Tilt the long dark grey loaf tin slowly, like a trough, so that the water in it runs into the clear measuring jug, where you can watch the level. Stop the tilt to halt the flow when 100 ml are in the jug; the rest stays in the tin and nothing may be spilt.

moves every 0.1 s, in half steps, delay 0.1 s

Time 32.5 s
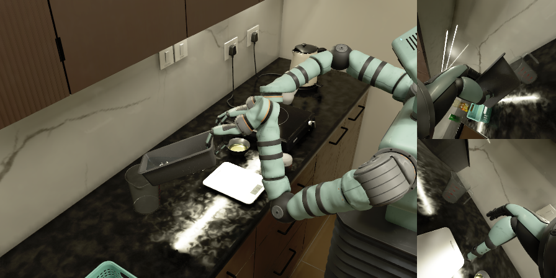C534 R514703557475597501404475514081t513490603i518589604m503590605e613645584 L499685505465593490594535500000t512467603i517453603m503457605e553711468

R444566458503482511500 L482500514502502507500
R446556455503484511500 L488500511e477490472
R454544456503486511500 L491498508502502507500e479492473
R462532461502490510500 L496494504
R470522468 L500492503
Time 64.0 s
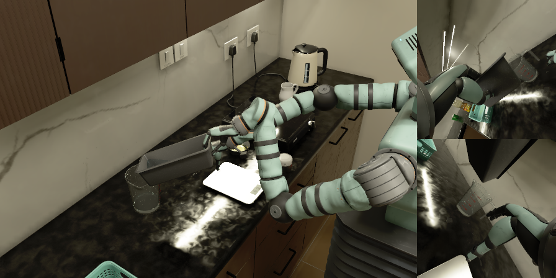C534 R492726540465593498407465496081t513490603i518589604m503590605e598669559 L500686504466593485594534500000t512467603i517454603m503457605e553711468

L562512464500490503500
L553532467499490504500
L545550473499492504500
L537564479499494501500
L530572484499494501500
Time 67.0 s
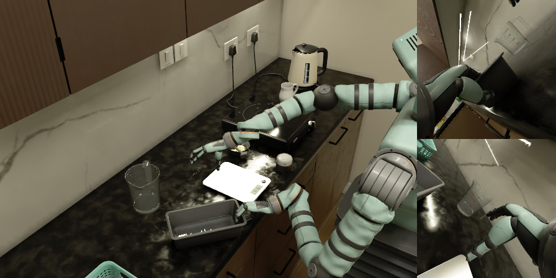C534 R492726540465593498407464496081t513490603i518589604m503590605e598670559 L520749492441579487577561517000t513466603i517454603m503457604e575733428

L503496500
hold
hold
hold
R507494501 L503498500500500500500t503481491i500505499m501511493
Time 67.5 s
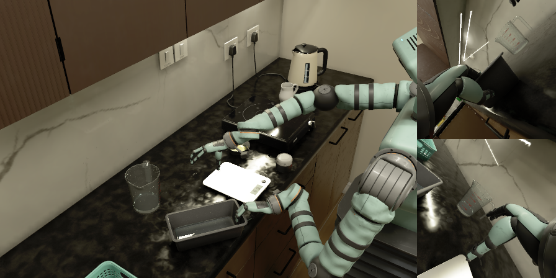C534 R493726540465593498407464496081t513490603i518589604m503590605e598670559 L520749492441579487577561517000t514466603i517454603m503458604e576733428

R511490502 Lt500501500i500501500m500501500
R517484508 Li500499500m500499500
R522478511 L504498501497500503500t500501500i500499500m500498500
R529472513 L504496501t500501499i500498499m500498499
R535464515 Lt500502500i500498500m500498500
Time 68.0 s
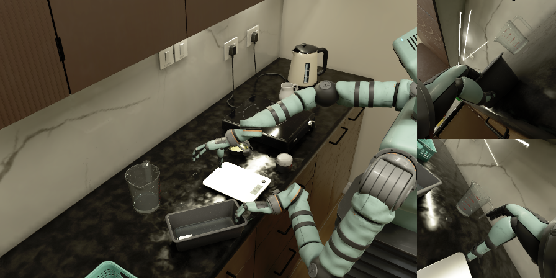C534 R495723542464593498407464496081t513490603i518589604m503590605e600667564 L521749492441580487578560517003t513469603i517451604m503455605e576733428

R538458518 L503494500t500510501i500489501m500487500
R541458520 L503492500t500516501i500480502m500485500
R544456520 L504490501t500518501i501479501m500481500
R544456520 L507488501i501487500m500487500
R539460519 L510480501t499507500i501496500
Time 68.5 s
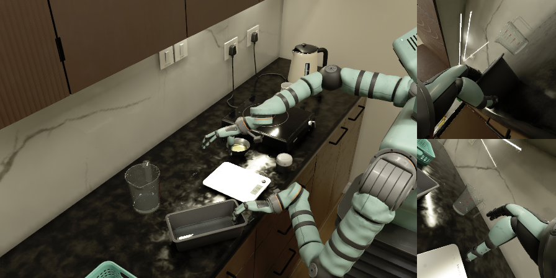C534 R505713547464593498407464496081t513490603i518589604m503590605e607658578 L521748492441579486578561517032t513482604i517434605m503441605e576733428

R534464516 L511470502i500502500
R528470514 L510460501
R523476510 L510450501e494498510
R514482505 L511438502
R509488502 L511432502
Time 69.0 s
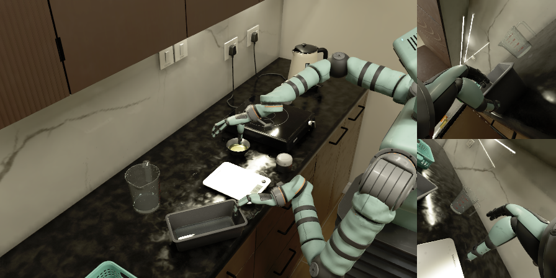C534 R513704551464593498407464496081t513490603i518589604m503590605e614651586 L523739493441579486578561517045t513489604i518432605m503433605e576733430

L513428504
L514426502
L514434502e493498532
L514446502e493496529
L511462502e497498521
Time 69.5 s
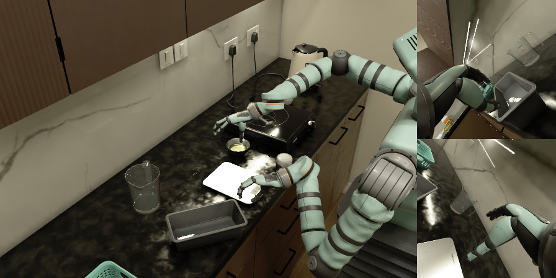C534 R514703552464593498407464496081t513490603i518589604m503590605e614650587 L526721494441580486578561517045t513489604i518432605m503433605e576734437

L507476501
L504488501
L503494500
R503496500
hold
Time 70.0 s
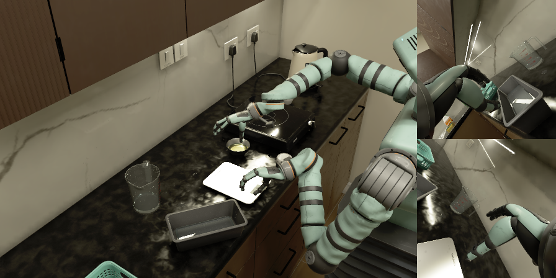C534 R514703552464593498407464496081t513490603i518589604m503590605e614650587 L528715494441579486577561517045t513489604i518432605m503433605e576733440

hold
hold
R504496498 L500500500
R504494498 L499500499
R504494498
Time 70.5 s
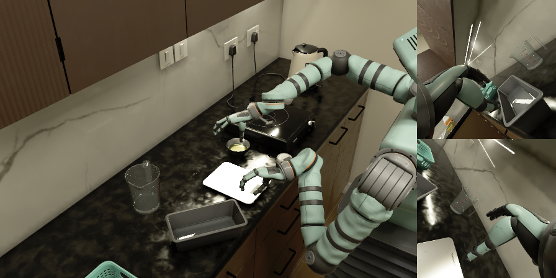C534 R514703552464593498407464496081t513490603i518589604m503590605e615650587 L528715494441579486577561517045t513489604i518432605m503433605e576733440

hold
hold
hold
hold
hold
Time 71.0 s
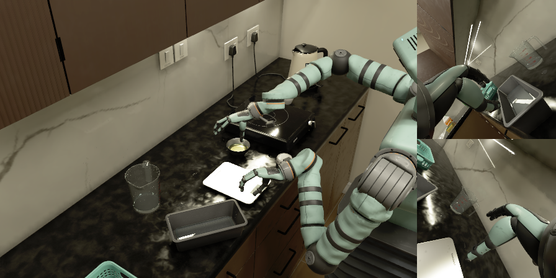C534 R514703552464593498407464496081t513490603i518589604m503590605e615649587 L527716494441579486577561517045t513489604i518432605m503433605e576733440

hold
hold
hold
hold
hold
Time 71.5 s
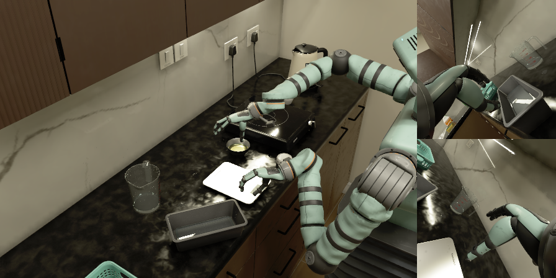C534 R514703552464593498407464496081t513490603i518589604m503590605e615649587 L527716494441579486577561517045t513489604i518432605m503433605e576733440

hold
hold
hold
hold
hold
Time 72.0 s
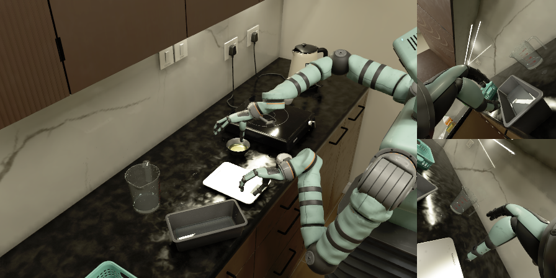C534 R514703552464593498407464496081t513490603i518589604m503590605e615649587 L527716494441579486577561517045t513489604i518432605m503433605e576733440

done
